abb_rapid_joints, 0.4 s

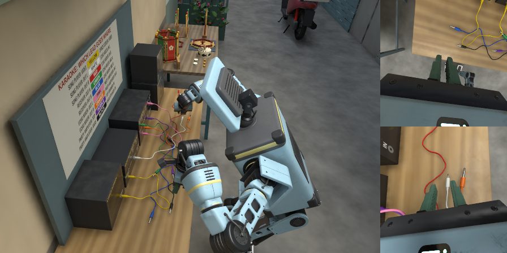R joints 141 70 -117 117 59 -100 125, 475 -488 856, 13 -60 -79, -98 -20 -1, 30. L joints 145 70 -73 124 107 -109 58, 405 326 1058, 23 0 -97, 1 -100 0, 12. Torso joints 321. Base. Camera 312 1086 1934, 5 -80 -60, -99 -10 4
T_ROB_R: MoveAbsJ [140.6,70.0,-117.1,116.7,59.5,-99.6,124.7], vmax, fine, tool0;
T_ROB_R: g_MoveTo 30.2;
T_ROB_L: MoveAbsJ [144.7,69.6,-73.0,123.9,106.9,-108.7,57.9], vmax, fine, tool0;
T_ROB_L: g_MoveTo 11.5;
Set_torso [320.7];
Set_base [0.0,0.0,0.0];

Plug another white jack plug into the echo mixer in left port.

T_ROB_R: MoveAbsJ [136.8,70.7,-118.0,114.3,56.9,-96.4,126.1], vmax, fine, tool0;
Set_base [0.2,0.0,0.0];
